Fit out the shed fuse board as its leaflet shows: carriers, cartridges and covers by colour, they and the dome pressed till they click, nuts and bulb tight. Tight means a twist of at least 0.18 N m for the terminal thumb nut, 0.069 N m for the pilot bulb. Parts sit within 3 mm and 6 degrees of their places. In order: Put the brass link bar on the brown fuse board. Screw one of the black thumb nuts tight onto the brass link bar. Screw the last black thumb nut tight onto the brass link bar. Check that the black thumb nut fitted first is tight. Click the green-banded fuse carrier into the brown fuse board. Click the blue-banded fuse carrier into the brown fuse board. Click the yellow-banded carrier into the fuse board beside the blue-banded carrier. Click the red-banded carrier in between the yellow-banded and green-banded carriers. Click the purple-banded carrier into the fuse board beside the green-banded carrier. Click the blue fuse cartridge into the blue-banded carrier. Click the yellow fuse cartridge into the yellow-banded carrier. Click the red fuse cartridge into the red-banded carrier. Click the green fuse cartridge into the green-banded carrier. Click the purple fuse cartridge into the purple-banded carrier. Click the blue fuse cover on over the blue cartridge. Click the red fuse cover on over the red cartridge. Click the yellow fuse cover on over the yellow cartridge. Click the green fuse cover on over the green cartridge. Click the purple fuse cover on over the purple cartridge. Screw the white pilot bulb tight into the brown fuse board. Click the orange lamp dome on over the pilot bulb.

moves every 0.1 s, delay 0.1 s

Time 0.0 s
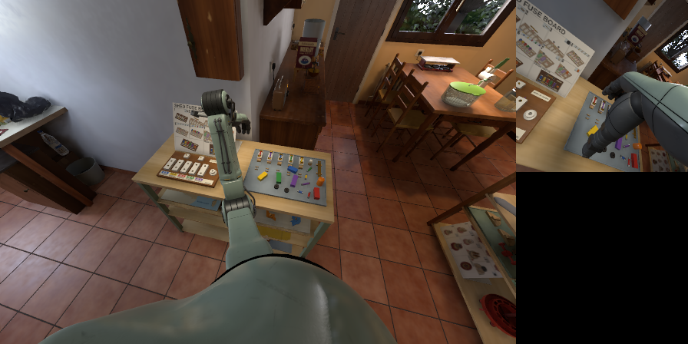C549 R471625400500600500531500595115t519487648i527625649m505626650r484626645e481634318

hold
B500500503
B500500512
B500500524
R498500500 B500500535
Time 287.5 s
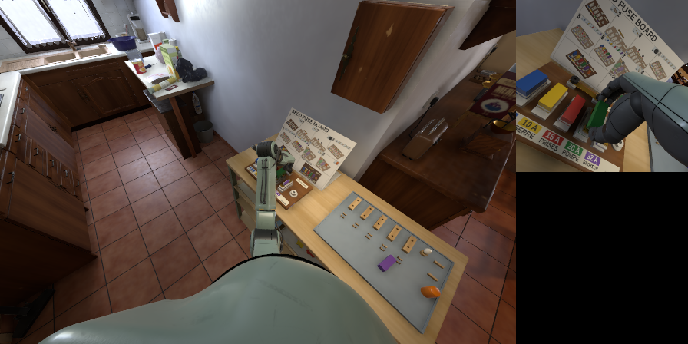C549 R527676398500600500577500563063t519516649i531599650m508598650r486551567e503655297

hold
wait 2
R499500498
R497500497
R498503498
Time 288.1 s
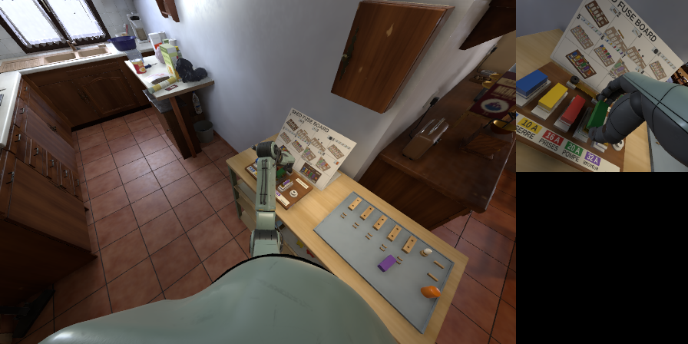C549 R526676397500600500577500563063t519516649i531599650m508598650r486551567e503655297

R500507499
R501509499
R501508499
R500506500
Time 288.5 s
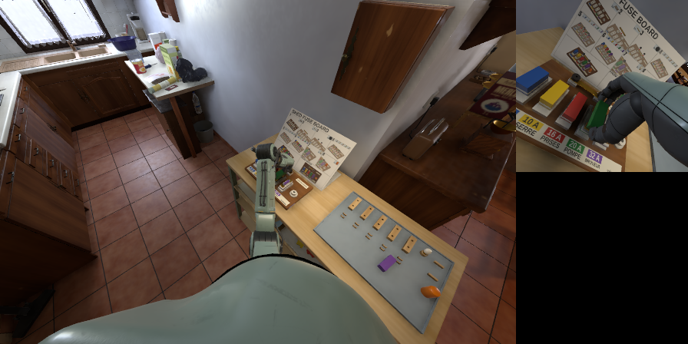C549 R526679397500600500577500563063t519516649i531599650m508598650r486551567e503656296

R499504501
R498503502
R498502502
R500503501
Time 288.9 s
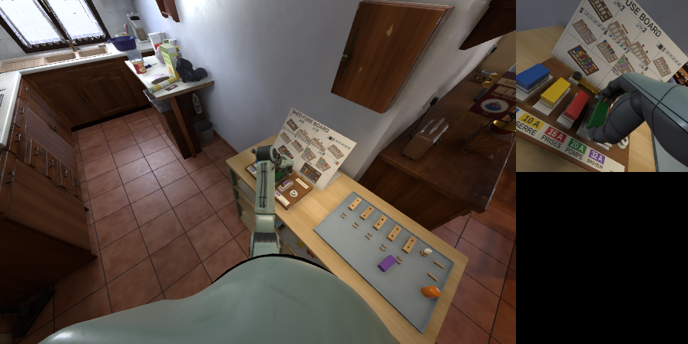C549 R526681398500600500577500563063t519516649i531599650m508598650r486551567e503656295

R501504499
R501505499
R501506499
R500507499
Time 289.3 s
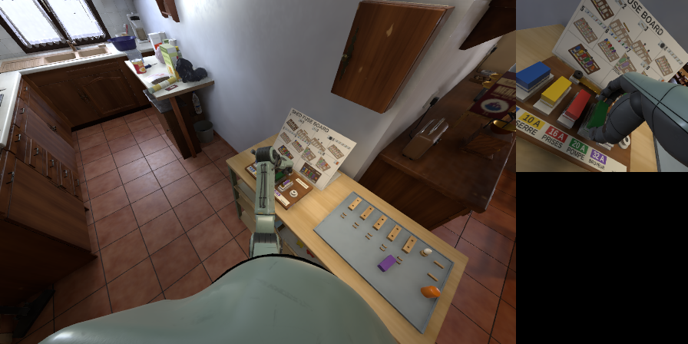C549 R526683397500600500577500563063t519516649i531599650m508598650r486551567e503657295

R500507500
R500507500
hold
hold
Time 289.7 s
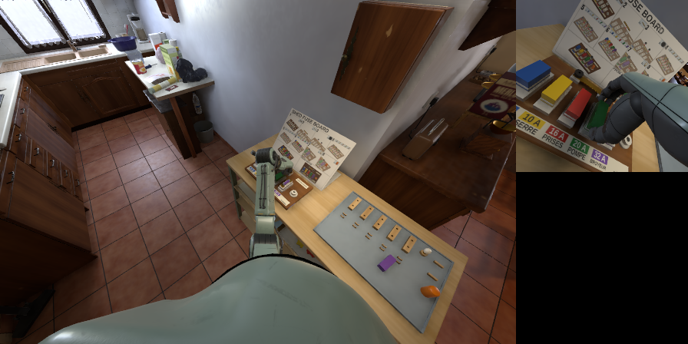C549 R526684398500600501577499563063t519516649i531599650m508598650r486551567e503657295

R500504500t500514499i500496500m500492499
R501502500t501500500i500500501m500499500
R501501500t500499500i500501500m500501500
R500500500
R500493499t500501500i500501500m500501500
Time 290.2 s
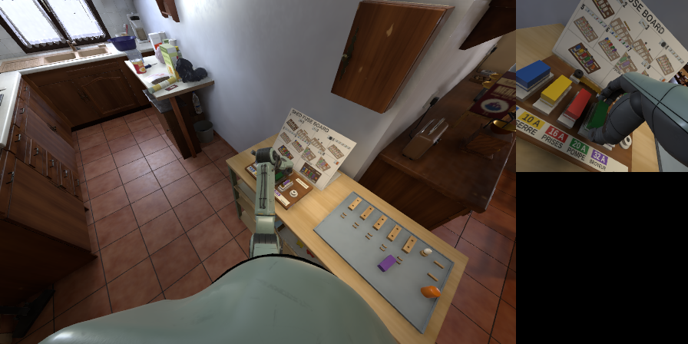C549 R526683397500600500577500563067t519513649i531600650m508600650r486551567e503657294

R501486498t499500500i500502500m500501500
R508478492t500496500i500505500m500505500r500500501
R516476484500501500500t500491500i500508500m500508500r500498506
R526485474t500490500i500509500m500509500r501497508
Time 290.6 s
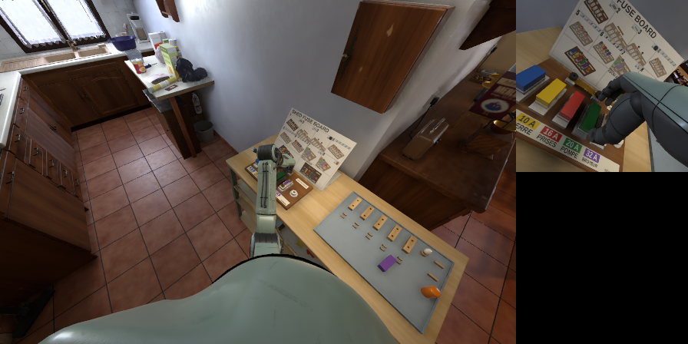C549 R529676395500600501577499563072t519512649i531603650m508603650r486551567e504657295

R534496466499502500500i500505500m500505500r501497508
R536502463i500501500r501499507
R536503463t501499500
R536504463500502500500
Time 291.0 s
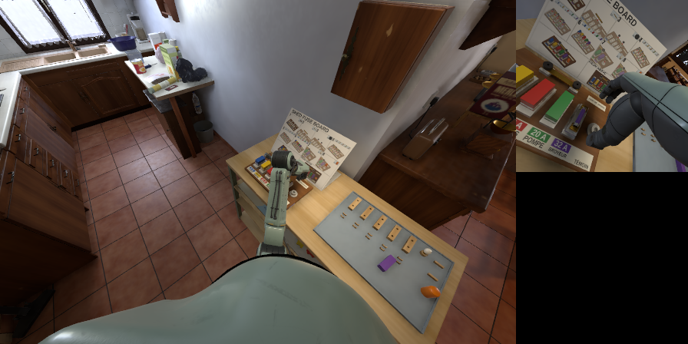C549 R545674378500600500579500562087t519503649i531610650m508609650r487548578e509662284

R536504463r500500501
R536504463499502500500r500500501
R536504464499502500500
R536504464
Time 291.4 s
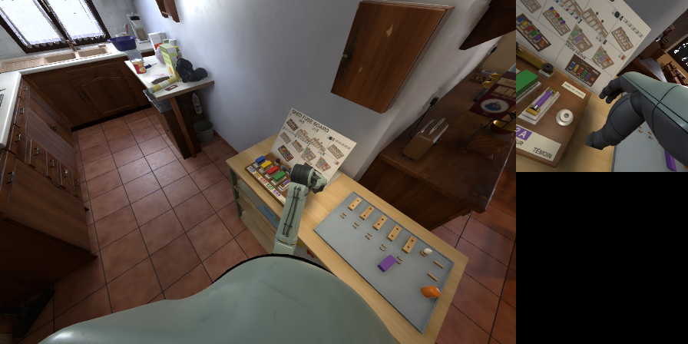C549 R561676362499600500580500559087t520503649i531609650m508609650r487548579e513666273

R536504463499502499500
R536503463
R535503464500502500500
R535504464
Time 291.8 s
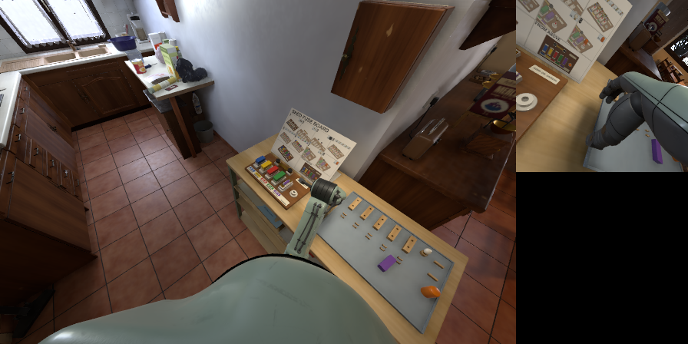C549 R577678346499600500582500558087t520503649i531609650m508609650r487548580e516668264

R536504463
R536503463499502499500
R536503463
R536504464500502500500
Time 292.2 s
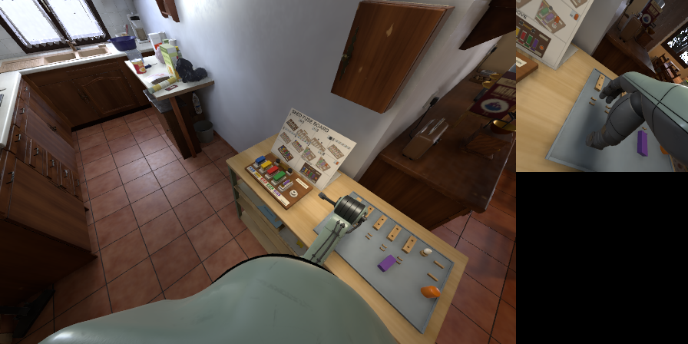C549 R591679332500600500583500556087t520503649i531609650m508609650r487548580e518668260

R536504464500502500500
R536503463499502499500
R536503463499502499500
R535504463
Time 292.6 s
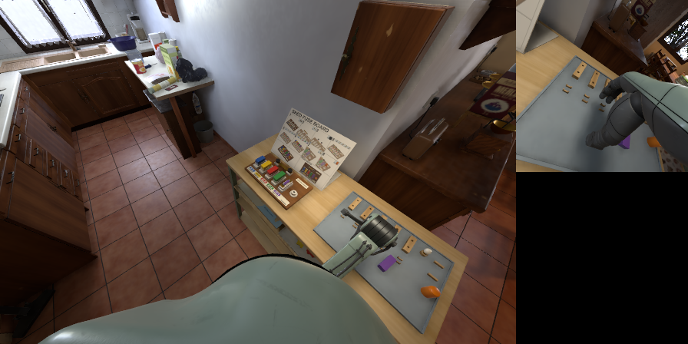C549 R607681315499600500584500554087t520503649i531609650m508609650r487548580e522668256

R535504464500502499500
R536504464
R534505465499502499500
R525510473
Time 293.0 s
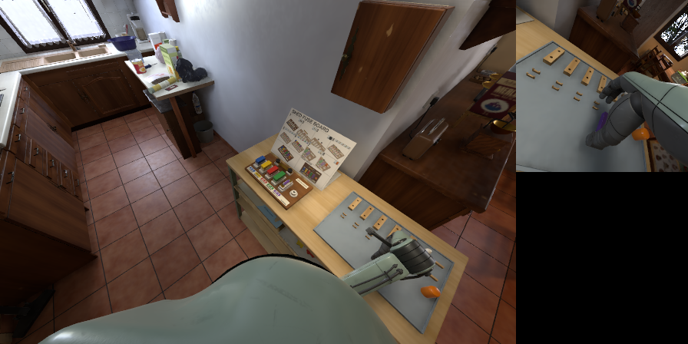C549 R622683299500600500585500552087t520503649i531609650m508609650r487548580e528667253

R516513484500501500500
R507509493
hold
R500500500
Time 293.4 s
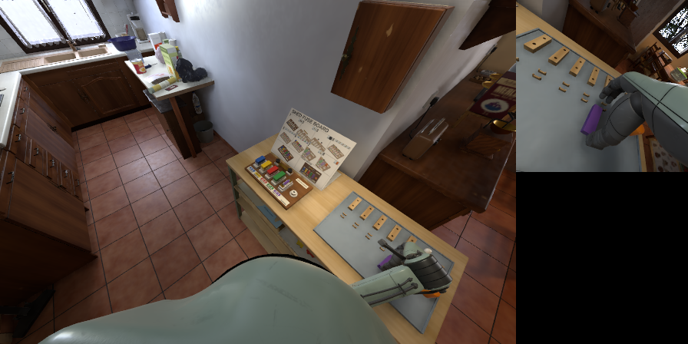C549 R629687293499600500586501551087t520503649i531609650m508609650r487548580e531666251

hold
hold
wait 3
R500508500
R500517500
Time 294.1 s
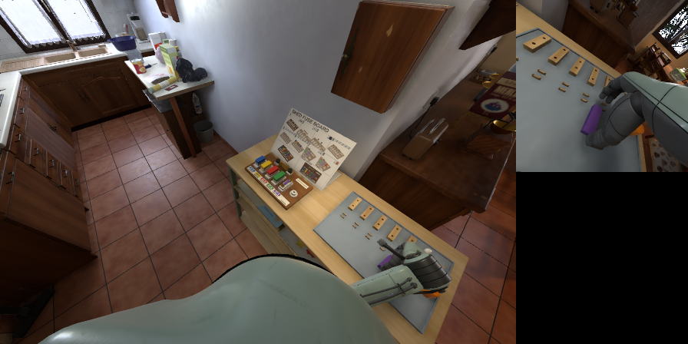C549 R629688293500600500586500551087t520503649i531609650m508609650r487548580e531667251

R500519500
R500514500
R500507499
hold
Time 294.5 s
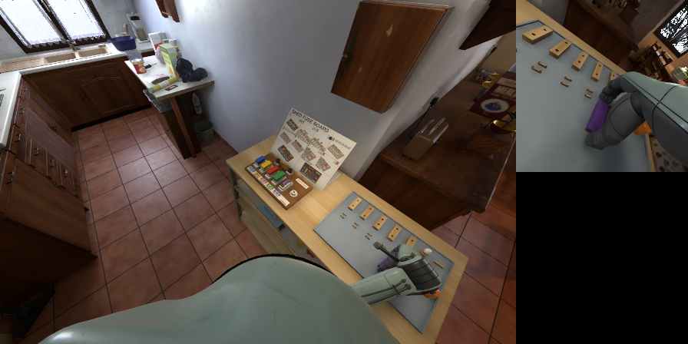C549 R629694293500600500586500551087t520503649i531609650m508609650r487548580e529667250

R499500500
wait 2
R500500500
Rt500503500i500497500
Rt500505500i500496500
Ri500496500
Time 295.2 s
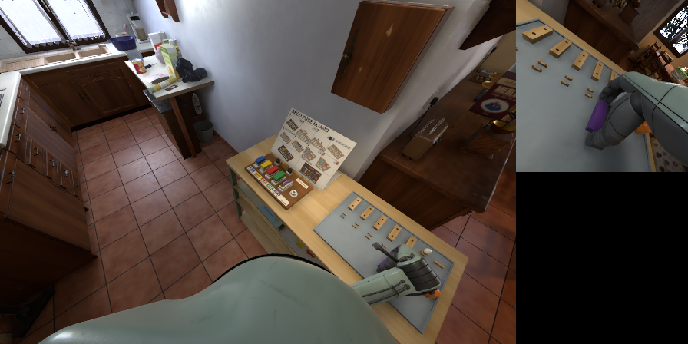C549 R629694293500600500586500551085t520504649i531608650m508610650r487548580e528667250

Rt500504500i500496500
Rt500504500i500496500
Rt500504500i500496500
Rt500504500i500496500
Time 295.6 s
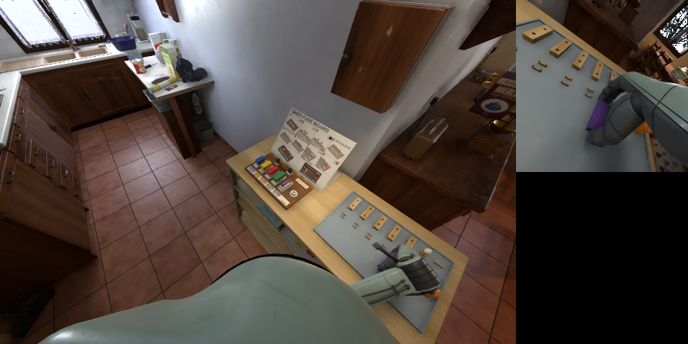C549 R629694293500600500586500551077t520510649i531603650m508610650r487548580e528667250

Rt500499500i500500499
Rt500509500i499496500m500495500r500500499
Rt501519499i499491500m500490499r500500496
Rt501526497i499487500m500487499
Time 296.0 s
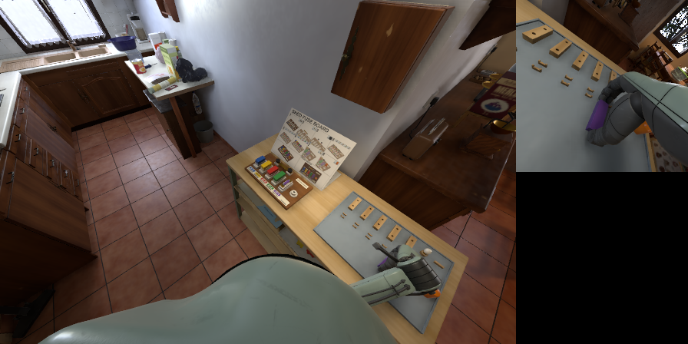C549 R629694293500600500586500551075t520512649i531602650m508608650r487548579e528667250

Ri499485499r500500496
Rt502524496i499480498m499489499r500500497
Rr500500497
Rt503524497r500500497
